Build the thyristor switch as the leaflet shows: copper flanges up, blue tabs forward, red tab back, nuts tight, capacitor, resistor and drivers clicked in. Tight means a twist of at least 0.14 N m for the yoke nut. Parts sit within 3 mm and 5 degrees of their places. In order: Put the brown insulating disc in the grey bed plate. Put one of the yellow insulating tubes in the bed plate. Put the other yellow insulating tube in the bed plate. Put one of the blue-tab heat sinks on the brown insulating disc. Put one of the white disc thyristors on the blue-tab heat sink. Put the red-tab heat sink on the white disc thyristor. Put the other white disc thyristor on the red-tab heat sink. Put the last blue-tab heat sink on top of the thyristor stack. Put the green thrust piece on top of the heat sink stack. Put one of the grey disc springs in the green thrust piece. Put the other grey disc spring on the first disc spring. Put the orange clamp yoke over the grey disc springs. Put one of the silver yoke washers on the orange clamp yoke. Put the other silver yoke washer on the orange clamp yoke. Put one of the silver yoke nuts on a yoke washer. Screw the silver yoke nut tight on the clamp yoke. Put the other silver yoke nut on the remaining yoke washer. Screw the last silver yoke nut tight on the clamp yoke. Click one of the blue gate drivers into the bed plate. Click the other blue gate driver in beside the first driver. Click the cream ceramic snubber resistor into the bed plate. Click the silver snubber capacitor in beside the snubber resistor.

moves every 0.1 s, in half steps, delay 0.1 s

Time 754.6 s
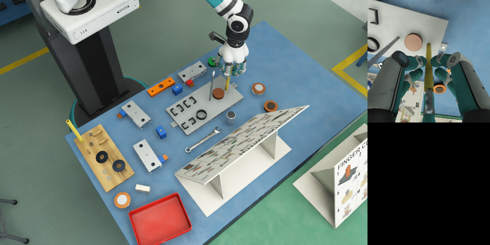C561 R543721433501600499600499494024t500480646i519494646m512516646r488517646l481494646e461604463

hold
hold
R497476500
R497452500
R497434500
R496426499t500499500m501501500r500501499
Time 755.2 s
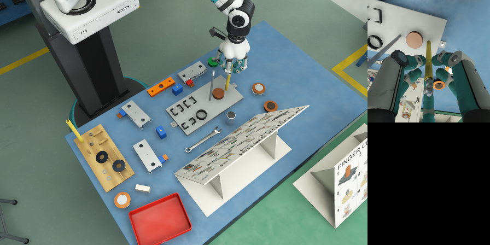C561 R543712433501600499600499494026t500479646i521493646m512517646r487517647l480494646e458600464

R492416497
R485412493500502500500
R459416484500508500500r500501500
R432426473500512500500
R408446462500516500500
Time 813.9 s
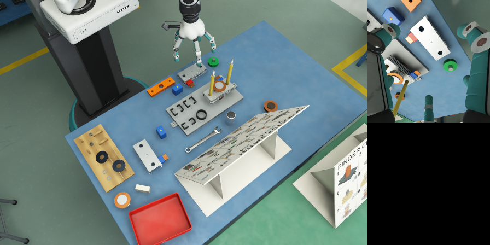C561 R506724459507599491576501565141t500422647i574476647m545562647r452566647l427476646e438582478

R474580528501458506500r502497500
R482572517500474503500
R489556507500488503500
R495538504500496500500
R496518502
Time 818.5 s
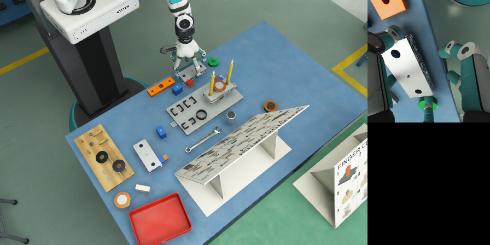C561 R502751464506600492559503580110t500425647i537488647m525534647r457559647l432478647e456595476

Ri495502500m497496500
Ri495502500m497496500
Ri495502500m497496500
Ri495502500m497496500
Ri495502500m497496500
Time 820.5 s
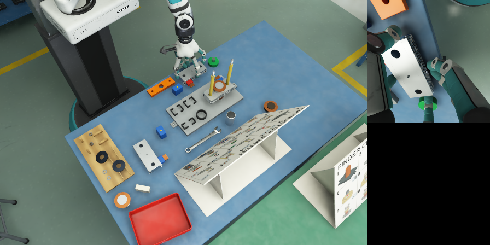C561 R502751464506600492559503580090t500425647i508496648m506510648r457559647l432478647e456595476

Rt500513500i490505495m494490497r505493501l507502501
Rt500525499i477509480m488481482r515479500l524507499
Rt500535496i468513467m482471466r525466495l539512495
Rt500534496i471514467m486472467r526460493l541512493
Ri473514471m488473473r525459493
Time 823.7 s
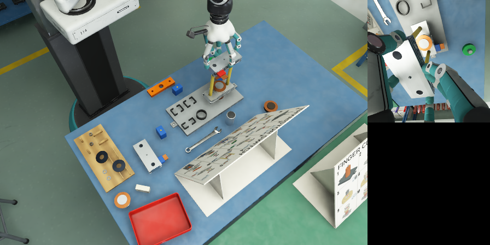C561 R529698433506599492559503580081t500432646i499496644m496505643r460559646l436481647e442585469

R494526501
R496530502497498498500
R497524500
R497512500
hold
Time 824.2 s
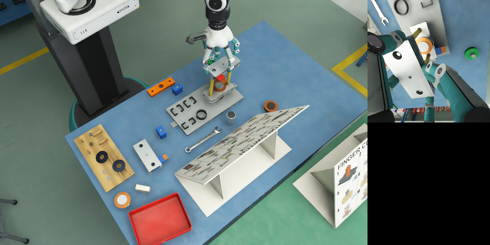C561 R528706433507599490558504581081t500432646i499496644m496505643r460559646l436481647e444587469

Rr517456493l539514493
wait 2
R496496499500502500500
R496498499
R497502500
R497504500
R497504500
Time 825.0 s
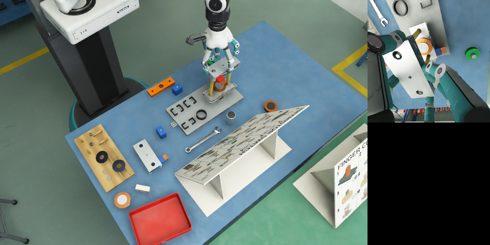C561 R528706433507599490559504581081t500432646i499496644m496505643r460559646l436481647e444587468

R497504500
Rt500533496l539515492
hold
hold
R497514500
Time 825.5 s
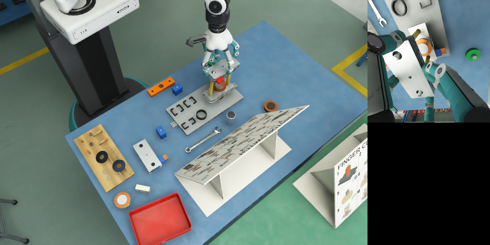C561 R528708433507599490559504581081t500432646i499496644m496505643r460559646l436482647e445588468

R497534500
R497550500
R496554499r516455493l539516492
R496556499
R497554500
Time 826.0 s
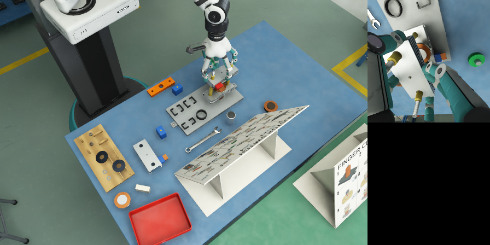C561 R528720433507599490559504581081t500432646i498496644m496505643r459559646l436482647e451593466

R497544500
R497530500
R497518500
R497510500
R497502500
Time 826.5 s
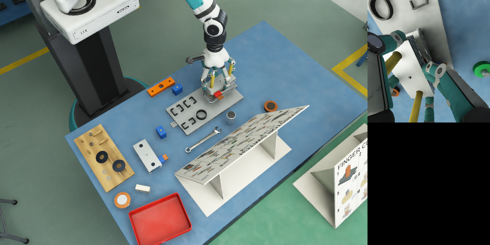C561 R528731433507599490559504581081t500433646i498496644m496506643r459559646l436482647e455597464

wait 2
R497500500t500525498i479510480m490480482r517466497l531513496
Rt500508500i492504494m497492495r504488501l511505500
Rt500499500i501500499m501500500r500500501l499500500
Rm501500500r499500500
Rt500499500i501500499m501500499
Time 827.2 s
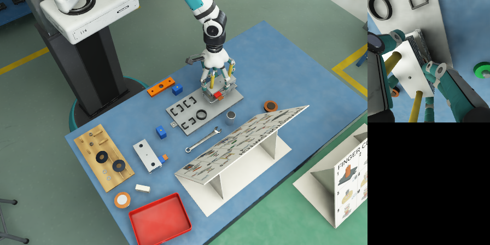C561 R528731433507599490559504581085t500430646i500495644m497508644r458561647l434481647e455597464

Ri501500499m500500499r499500500l500500501
Rt500498500i502500500m501501499r498501500l498499500
Rt500495500i510499501m507506500r496504500l494497500
Rt500491500i518497502m513512502r493507500l491495499
Rt500491500i524496502m519516502r493508500l489495499
Rt500492500i527494502m519519502r493508500l489495499
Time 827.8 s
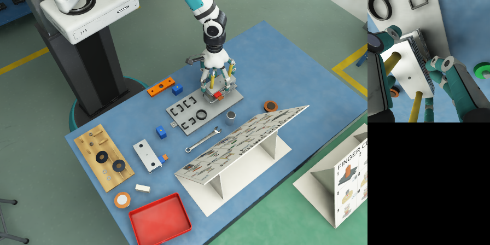C561 R528731433507599490559504581105t500422646i515493645m508517645r451568646l425477647e455598464

Rt500493501i526493502m518520502l490496500
Rt500494501i524493501m516519501l493497500
Rt500495500i520494500m513516500
Rt500498500i516496500m511513500
Rt500501500i513496500m509511500
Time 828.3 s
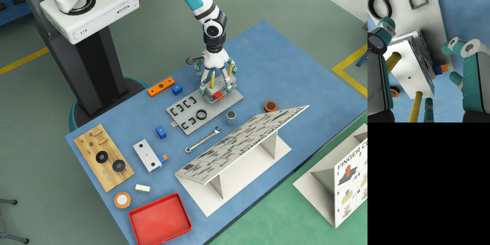C561 R528731433507599490559504581137t500413647i548484646m531543646r447573646l414472646e455598464

Rt500502500i512496500m508510500l502500500
Rt500503500i512496500m507510500
Rt500504500i512496500m507510500l503501500
Rt500504500i512496500m507509500r500499500l502501500
Rt500503500i509497500r501498500l502501500
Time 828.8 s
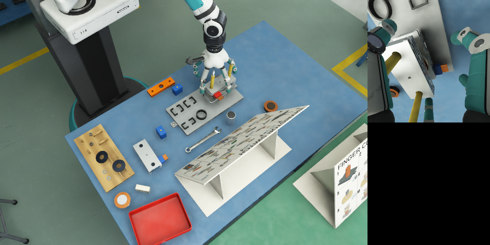C561 R528731433507599490559504581146t500418647i566478647m542557647r447573646l418473647e455598464

Rt500503500l502501500
Rr502498500l503501500
Rt500503500m500501500r501498500l503501500
Rt500503500r502498500l503501500
Rt500503500r501498500
Rt500503500r502498500l502501500
Rr502498500l502501500
Rr502498500l503501500
Rr501498500l503501500
Rr501498500l503501500
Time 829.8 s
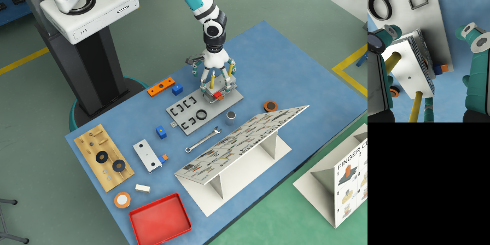C561 R528731433507599490559504581138t500425647i571477647m544561647r452566647l426476647e455598464

R497490500r501498500l503501500
R497474500r502498500
R493460502502498501500t500501500i498501500m498498500r501499500
R481458508500490503500t500504500i494502500m496495500r503496500l504501500
R462456516498478506500t500507500i491503500m495492500r504494500l507502500
R440444529495464509500t500510500i490504500m494491500r506492500l510503500
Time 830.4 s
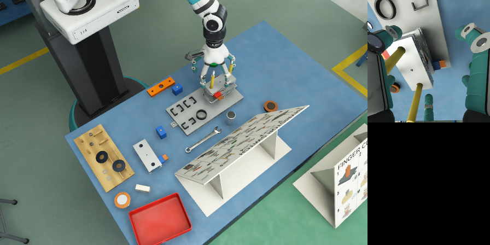C561 R526723434506599490554505584131t500427647i568478647m542558647r455562647l430477647e449591467

R422434538495454514500t500508500i489504500m493491500r506491500l511503500
R414428542495448516500t500506500i489504500m493491500r507491500l511503500
R409430533495448519500t500504500i489504500m493490500r507491500l511503500
R401438510497456518500t500505500i489503500m493490500r507491500l511504500
R400450479498470516500t500507500i489503500m493490500r507490500l511504500
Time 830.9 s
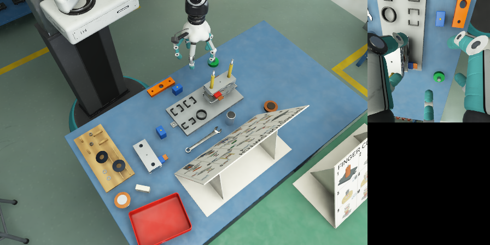C561 R504706443498599486512514598102t500438647i552483647m532544647r465549647l445482647e428577476

R404464444497486513500t500508500i495501500m497496500r507490500l511504500
R411480419497498510500t500509500i495502500m497496500r506490500l505502500
R421494403495510506500t500509500i497501500m498497500r503496500l505502500
R432502395495518504500r503496500
R439508389493522502500t500506499i491503498m494492498r506493498l511503498
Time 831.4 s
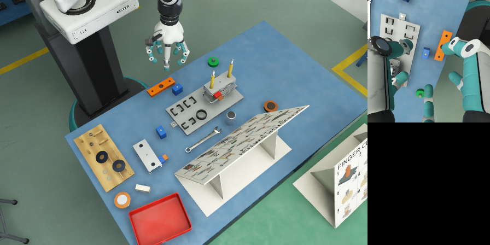C561 R480699424491598483505517598078t500450647i543486647m527537647r473538647l456486647e417574473

R444514386492526501500t500501500i499500500m500499500r501499500l501500500
R447516386493528499500t500503500m501501500r499500500
R448520384494528498500r498502501
R451524384495528496500t500503500
R454526383496528495500
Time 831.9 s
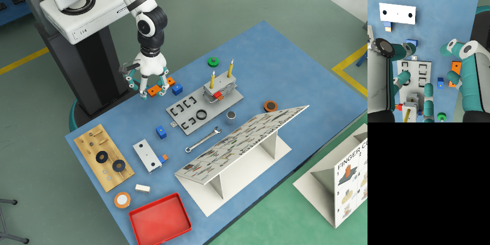C561 R465704393487597482529521593072t500455647i541486647m526535646r474535647l459487647e420578459

R454530383495528494500
R455534385496528492500
R460538385499528492500
R462544385502528491500
R464550386503530490500
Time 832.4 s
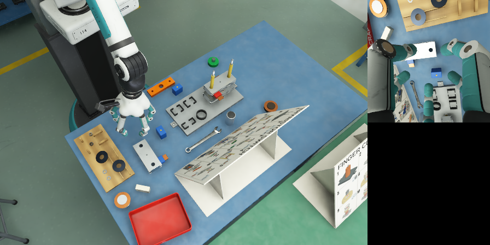C561 R454713362489598485553519582072t500456647i542486647m526536646r474536647l458486647e421590438

R467556389504530488500
R472560392507528488500
R475564395510526487500
R479564400510526487500
R481558407510524487500
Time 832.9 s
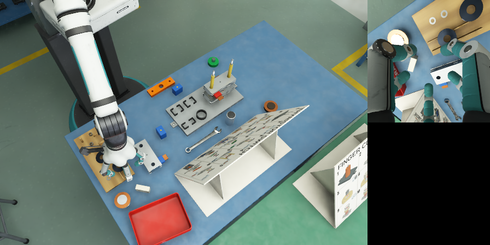C561 R447729332497600495575506566072t500456647i542486647m526536646r474536647l458486647e420614414

R483550421509520489500
R485544438506516492500
R492534458504512495500
R494524478502508497500
R496510492
